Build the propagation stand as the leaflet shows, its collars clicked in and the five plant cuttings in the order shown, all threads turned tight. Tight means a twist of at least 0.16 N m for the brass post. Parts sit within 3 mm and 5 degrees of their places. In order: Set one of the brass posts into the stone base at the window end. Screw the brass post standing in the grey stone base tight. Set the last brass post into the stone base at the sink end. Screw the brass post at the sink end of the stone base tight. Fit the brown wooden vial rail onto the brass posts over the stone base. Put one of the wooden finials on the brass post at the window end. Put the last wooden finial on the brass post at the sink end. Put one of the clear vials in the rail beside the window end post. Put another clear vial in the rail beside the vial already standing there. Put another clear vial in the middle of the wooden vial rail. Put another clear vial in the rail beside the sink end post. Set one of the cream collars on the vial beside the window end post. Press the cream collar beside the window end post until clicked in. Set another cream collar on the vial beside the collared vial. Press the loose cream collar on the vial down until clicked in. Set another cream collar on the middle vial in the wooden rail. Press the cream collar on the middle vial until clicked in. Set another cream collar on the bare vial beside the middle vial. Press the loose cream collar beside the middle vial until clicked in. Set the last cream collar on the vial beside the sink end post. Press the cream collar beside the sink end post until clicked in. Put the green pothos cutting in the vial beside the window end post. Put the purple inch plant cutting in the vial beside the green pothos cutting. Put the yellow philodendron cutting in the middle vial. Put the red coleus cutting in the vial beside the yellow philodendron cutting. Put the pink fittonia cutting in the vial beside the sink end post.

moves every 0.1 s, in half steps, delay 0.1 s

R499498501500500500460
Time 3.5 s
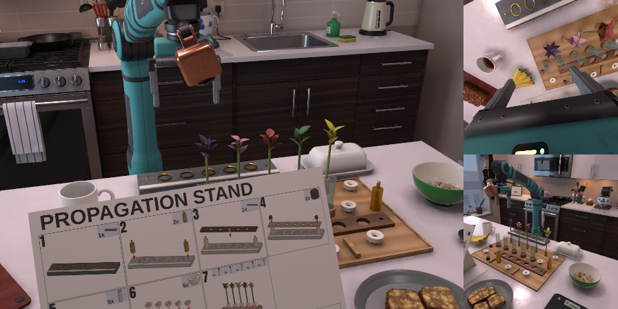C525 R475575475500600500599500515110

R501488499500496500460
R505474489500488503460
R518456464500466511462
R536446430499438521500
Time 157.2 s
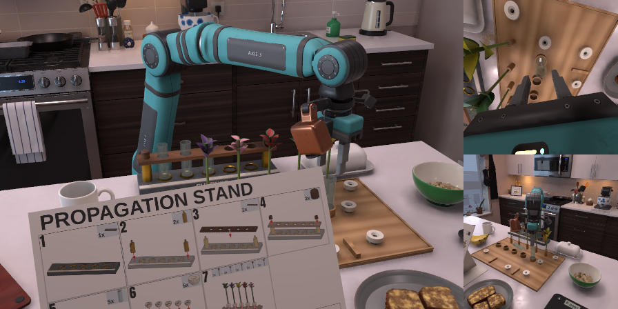C525 R552614477500600500563500422043

R497548500
R499552501
R497542503
R497526503
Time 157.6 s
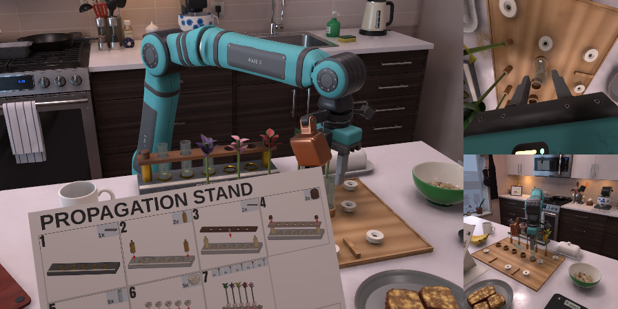C525 R552621477500600500563500422043

R499512501
R499502501500500500497
R499500501
hold
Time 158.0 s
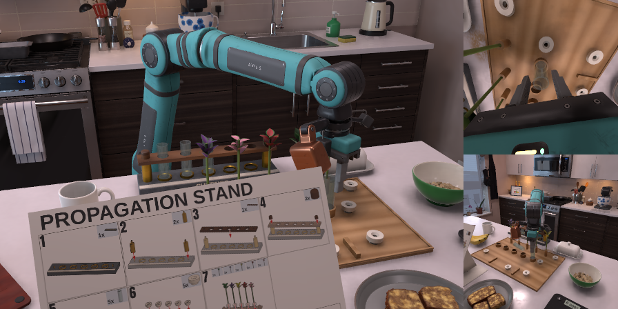C525 R552625477500600500563500422043

hold
R497496500499500499497
R497496500499500499497
R497496503500500500497
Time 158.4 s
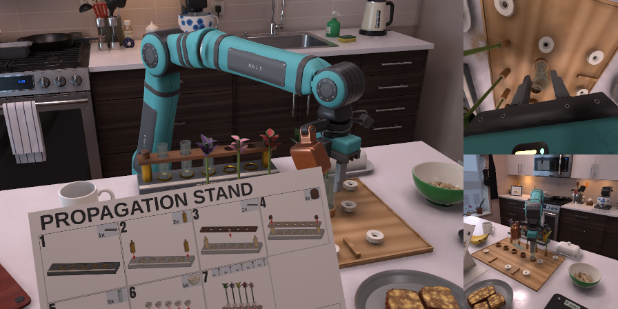C525 R552625477500600500563500422039

R497498503500500500497
R497498503500500500497
R499498501500500500497
R499496501500500500497
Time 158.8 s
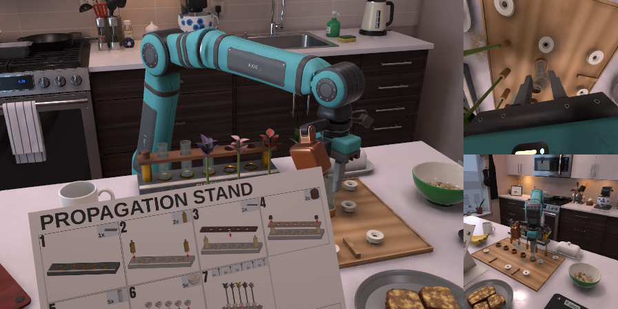C525 R552625477500600500563500422033

R499496501500500500497
R499496501500500500497
R496496502500500500497
hold
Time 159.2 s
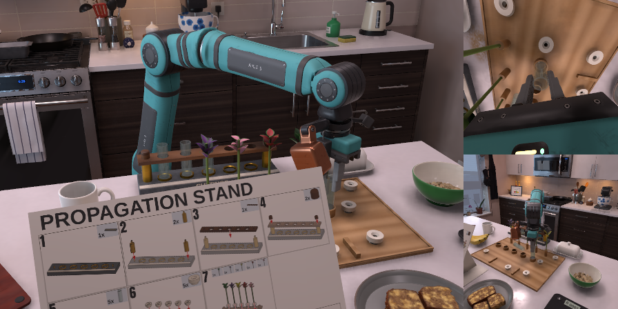C525 R552625477500600500563500422028

R497498500500500500497
R499498501499500499497
R499498501499500499497
R497496503500500500497
R497496503500500500497
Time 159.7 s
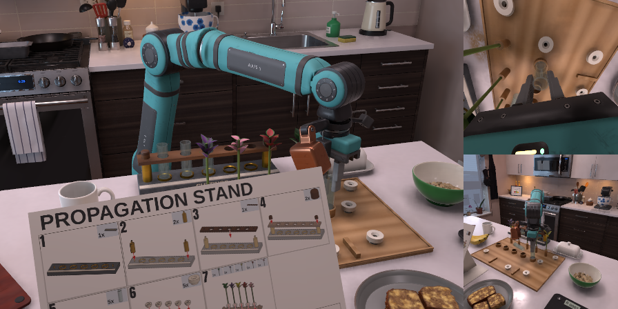C525 R552625477500600500563500422028

R497496503500500500497
R499498501500500500497
R499498501500500500497
R499498501500500500497
R499496501500500500497
R497486503500500500497
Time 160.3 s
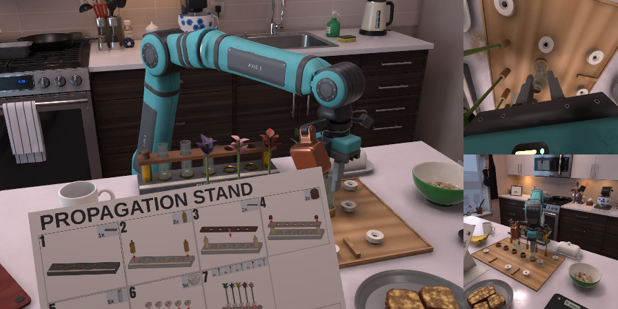C525 R552625477500600500563500422028

R497470503501500499497
R496436502501500499497
R497400500499500499497
R497368503500500500497
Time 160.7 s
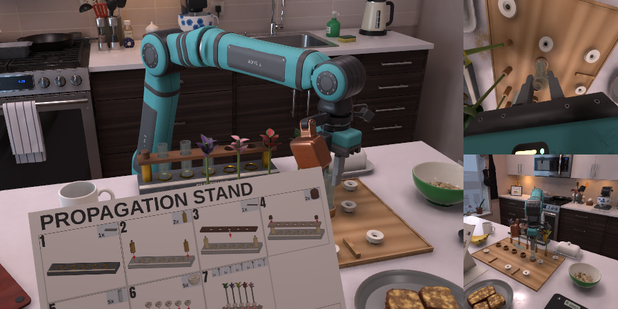C525 R552620477500600501563500422027

R493344507500500500497
R484322520500500500497
R471306533500500500497
R456308552500500500497
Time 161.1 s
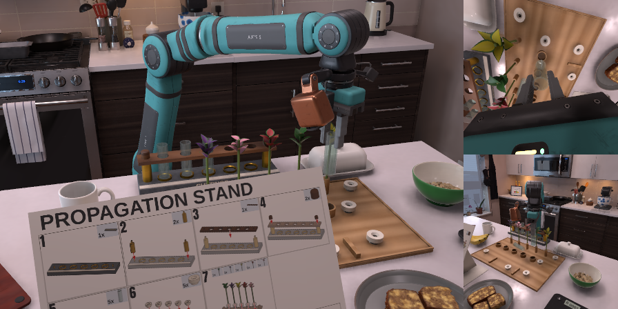C525 R551596478500600500563500422027

R442324569500500500497
R426354590500500500497
R412384610500500500497
R398438624500502500497
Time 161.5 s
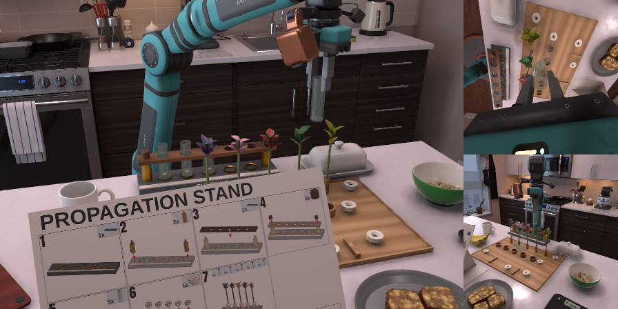C525 R542569489500600500563500422027

R393492630501502501497
R396546627501502501497
R401584621501500501497
R409610610500500500497
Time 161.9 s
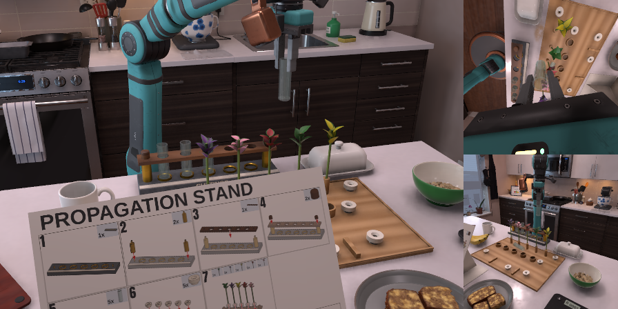C525 R526568509500600500562500422027

R415624601500500500497
R427632588500500500497
R441632574500500500497
R460612550500500500497
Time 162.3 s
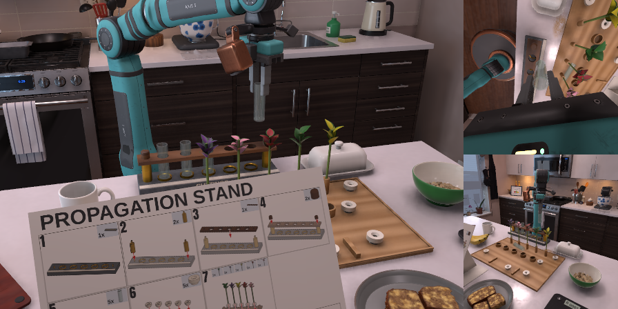C525 R513588525500600500562500422027

R475582529500500500497
R488544513500500500497
R494520506500500500497
R497504503500500500497
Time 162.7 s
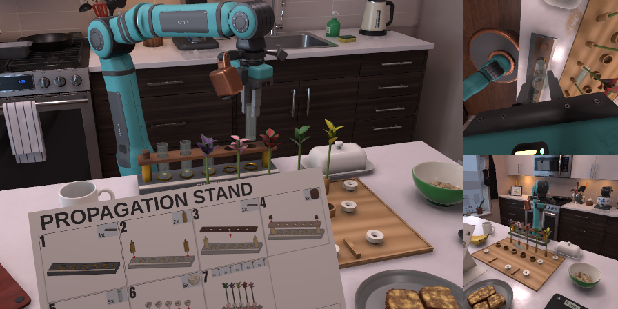C525 R510601530500600500562500422027

R497498503500500500497
R499498501500500500497
R499498501500500500497
R499498501500500500497
R499498501500500500497
R500502503499502499497
R500508503499502499497
R500512503
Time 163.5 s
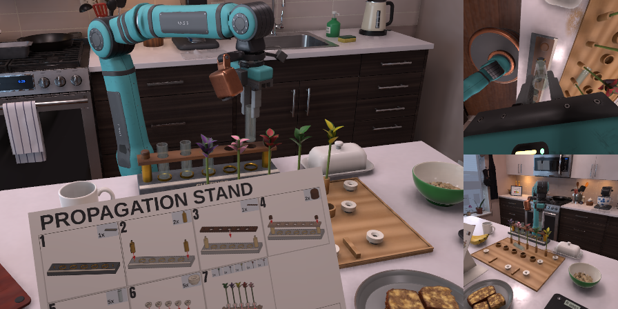C525 R510602530500600500562500422027

R500514503
R500516503500500500497
R500516503500500500497
R499518501500500500497
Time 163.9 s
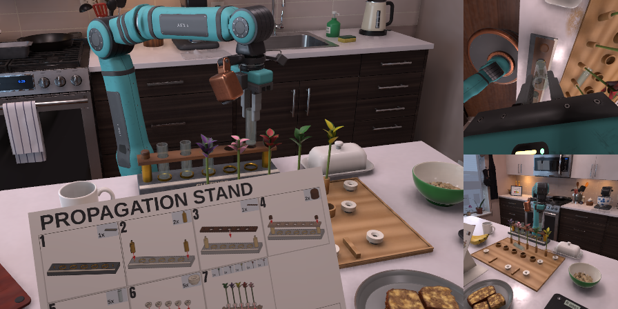C525 R510604530500600500562500421027

R499520501500500500497
R499522501500500500497
R499526501500500500497
R499534501499500499497
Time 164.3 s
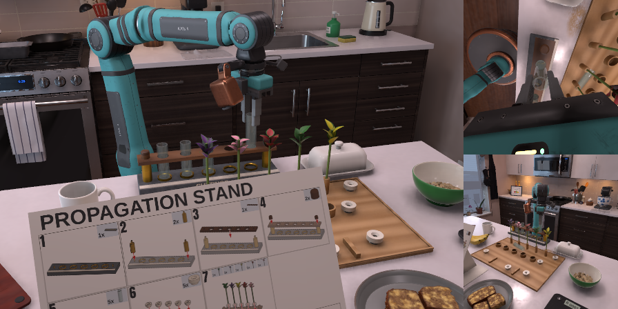C525 R510608530500600500562500421027

R499542501499500499497
R497550503
R499550501500500500497
R499544501500500500497
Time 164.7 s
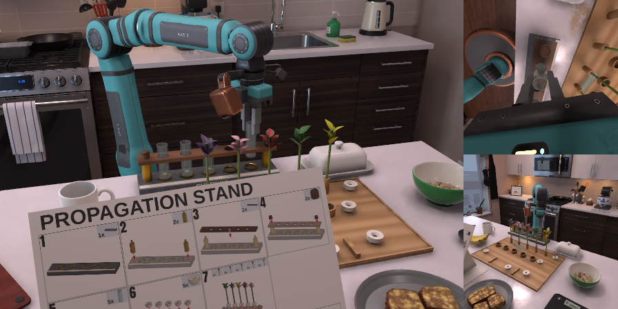C525 R510614530500600500562499421027

R499534501500500500497
R499524501500500500497
R499514501500500500497
R499508501500500500497
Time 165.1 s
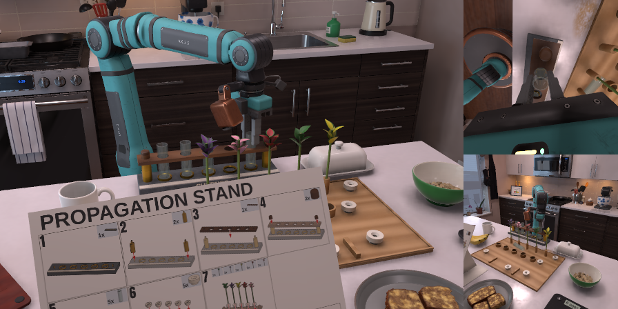C525 R510621530500600500562500421027

R499502501500500500497
R499500501500500500497
hold
R499500501500500500497
R499500501500500500497
R499500501500500500513
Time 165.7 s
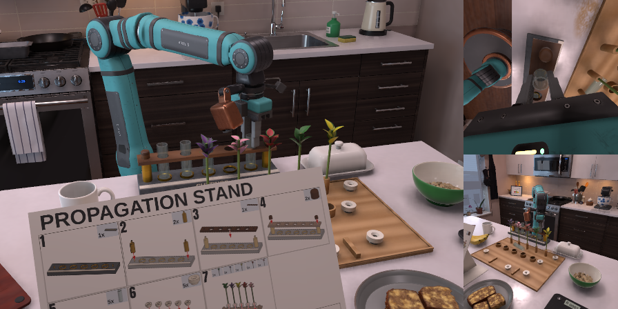C525 R510622530500600500562500421027

hold
hold
hold
R499490504
R499480504
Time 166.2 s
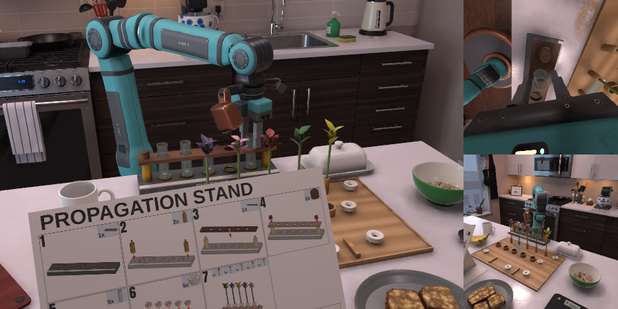C525 R510622530500600500562500421040

R497454500499498499500
R496420493499494499500
R491392472498476496497
R484378438496450493500
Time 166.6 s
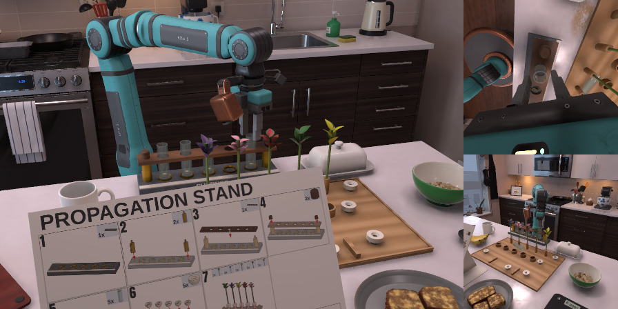C525 R510614529501600500563499422040

R484380404494422489497
R487386377494402486500
R494396362494390483500
R501414351495384482500
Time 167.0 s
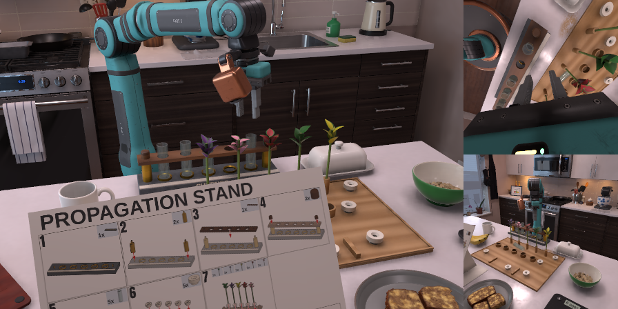C525 R508596515507600499589493454034

R506434348497382480500
R510462347501380479500
R515488345504378479500
R518520351508372480500
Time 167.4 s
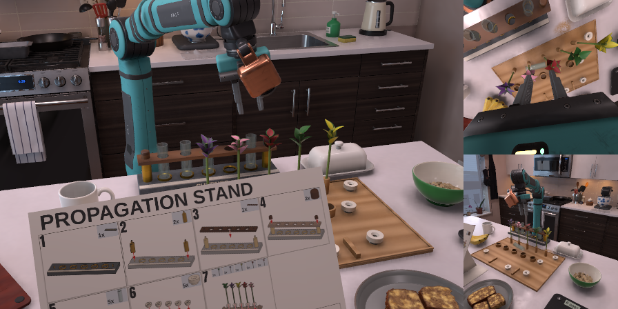C525 R509585491516598506597483517034

R518546360512368481500
R518578382517364485500
R520606406520362488500
R526630444521370492500
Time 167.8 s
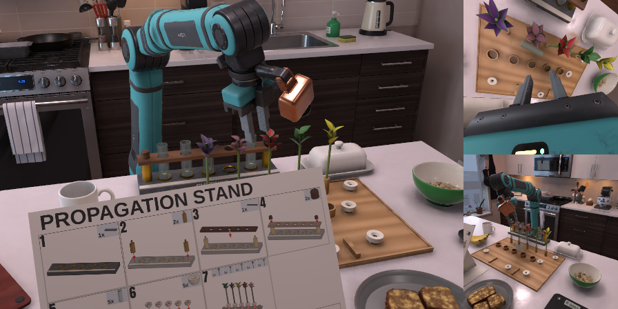C525 R512593469514596525560472575034

R535646481521380495500
R532644525517406497500
R521632565511436500500
R508600579506464500500
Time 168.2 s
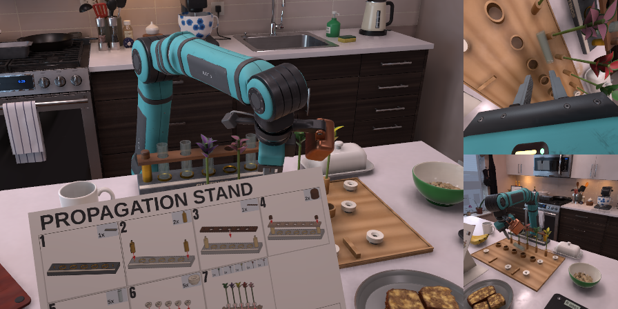C525 R517616466496592539504461592034

R496566568
R494536541
hold
R497504509
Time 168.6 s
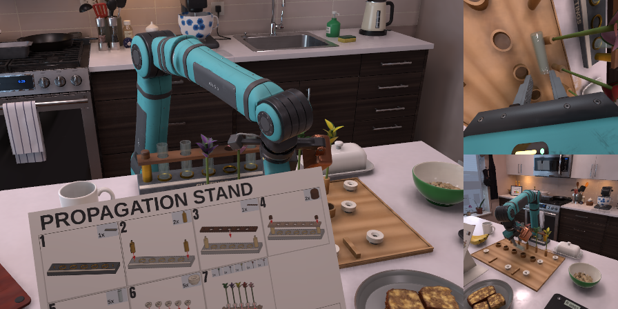C525 R517628476491591540494460591034

hold
R499498501
hold
R499498501
R500502506500498503500
R500508511499498504500
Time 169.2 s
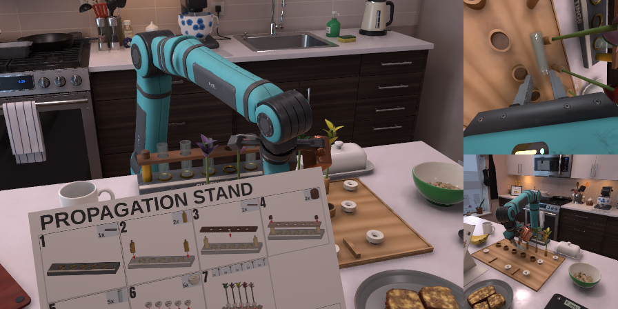C525 R517628476492591540494460591034

R499516518
R495524523
R494530524
R493534521
